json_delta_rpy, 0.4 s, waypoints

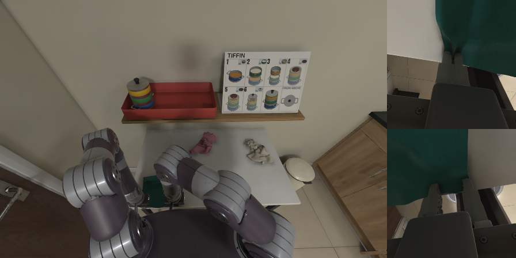R 244 95 18, 0 0 -100, 2 -100 0, 31. L 236 271 14, -1 -1 -100, 2 -100 1, 2. Base. Head 0 48. Camera 20 2 884, 67 0 -74, 0 -100 0

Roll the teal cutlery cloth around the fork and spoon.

{"right": {"position": {"x": 0.3, "y": 0.5, "z": -4.3}}, "left": {"position": {"x": -0.1, "y": 0.2, "z": -2.0}, "rotation": {"roll": 0.0, "pitch": 0.1, "yaw": 0.0}, "grip": 0.00}}
